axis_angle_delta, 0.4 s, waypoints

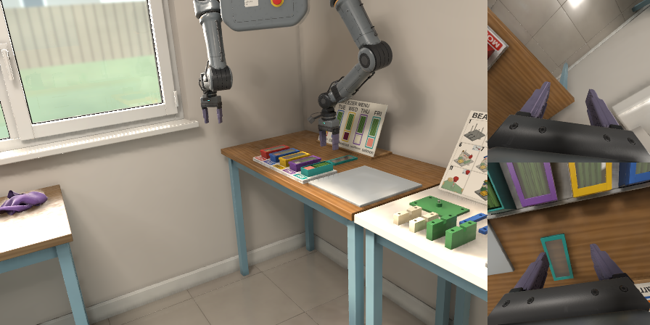R 177 -214 878, -1 0 -100, 76 64 0, 76. L 285 359 994, 0 0 -100, 18 98 0, 66. Base. Camera -1653 -278 1400, 92 24 -30, 22 -97 -9

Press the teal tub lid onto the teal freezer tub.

right position: -0.1 -5.3 -3.2; rotation: -0.92 0.39 0.01 0.2
left position: 0.0 0.0 0.0; rotation: 0.99 -0.09 0.14 0.1
